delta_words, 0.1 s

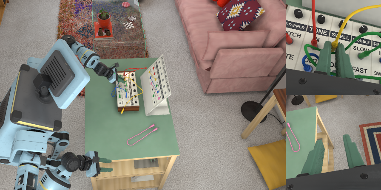R -58 1283 497, 80 58 17, 21 -1 -98, 34. L -15 1507 1222, 74 67 10, 13 0 -99, 9. Base. Camera 2350, 7 81 59, 100 -8 0

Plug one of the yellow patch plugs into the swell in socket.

R right 0 L right 2 near 5 close 9 B500500500
